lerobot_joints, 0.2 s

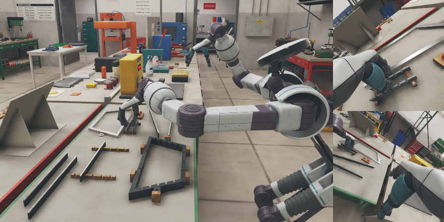R joints 106 70 -18 116 -98 112 -147, 582 -444 1196, 0 0 -100, 100 0 0, 119, tips 21 -14 152, 30 130 154, 6 130 155. L joints 124 23 -83 81 54 -80 64, 935 -1 916, 0 0 -100, -100 -9 0, 16, tips 22 -40 153, 33 -76 154, 9 -76 154. Torso joints 288. Base. Camera 468 1476 1489, 16 -94 -31, -99 -17 0
{"right_j1.pos": 106.4, "right_j2.pos": 70.2, "right_j3.pos": -18.1, "right_j4.pos": 115.5, "right_j5.pos": -98.3, "right_j6.pos": 112.1, "right_j7.pos": -147.3, "right_grip.pos": 100, "right_thumb_x.pos": 21.3, "right_thumb_y.pos": -13.6, "right_thumb_z.pos": 151.9, "right_index_x.pos": 29.9, "right_index_y.pos": 129.6, "right_index_z.pos": 153.6, "right_middle_x.pos": 5.7, "right_middle_y.pos": 130.3, "right_middle_z.pos": 154.5, "left_j1.pos": 124.5, "left_j2.pos": 22.6, "left_j3.pos": -82.6, "left_j4.pos": 80.7, "left_j5.pos": 54.4, "left_j6.pos": -79.6, "left_j7.pos": 64.5, "left_grip.pos": 13, "left_thumb_x.pos": 21.5, "left_thumb_y.pos": -39.9, "left_thumb_z.pos": 153.0, "left_index_x.pos": 33.5, "left_index_y.pos": -76.4, "left_index_z.pos": 154.5, "left_middle_x.pos": 9.0, "left_middle_y.pos": -75.8, "left_middle_z.pos": 154.3, "t1.pos": 287.6, "forward.pos": 0.0, "left.pos": 0.0, "turn_left.pos": 0.0}

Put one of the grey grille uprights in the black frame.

{"right_j1.pos": 106.4, "right_j2.pos": 70.2, "right_j3.pos": -18.2, "right_j4.pos": 115.5, "right_j5.pos": -98.3, "right_j6.pos": 112.1, "right_j7.pos": -147.3, "right_grip.pos": 100, "right_thumb_x.pos": 21.2, "right_thumb_y.pos": -13.5, "right_thumb_z.pos": 151.9, "right_index_x.pos": 30.0, "right_index_y.pos": 129.5, "right_index_z.pos": 153.6, "right_middle_x.pos": 5.7, "right_middle_y.pos": 130.2, "right_middle_z.pos": 154.5, "left_j1.pos": 124.3, "left_j2.pos": 22.6, "left_j3.pos": -82.6, "left_j4.pos": 80.7, "left_j5.pos": 54.3, "left_j6.pos": -79.5, "left_j7.pos": 64.6, "left_grip.pos": 14, "left_thumb_x.pos": 21.5, "left_thumb_y.pos": -39.0, "left_thumb_z.pos": 153.2, "left_index_x.pos": 33.5, "left_index_y.pos": -76.2, "left_index_z.pos": 154.1, "left_middle_x.pos": 9.0, "left_middle_y.pos": -76.0, "left_middle_z.pos": 154.4, "t1.pos": 287.7, "forward.pos": 0.1, "left.pos": 0.1, "turn_left.pos": 0.0}
